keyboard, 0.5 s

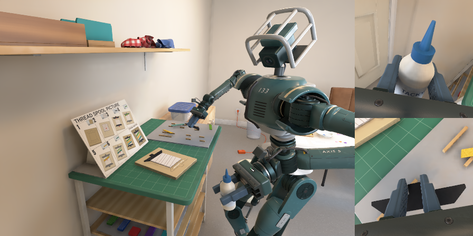R 81 452 1256, -58 71 -40, -56 0 83, 21. L 119 378 486, -90 38 -23, -25 0 97, 38. Base. Camera 550, 0 31 95, 100 0 0

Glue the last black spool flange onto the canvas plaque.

R> a10 r5 s61 q20 x21 L> x10
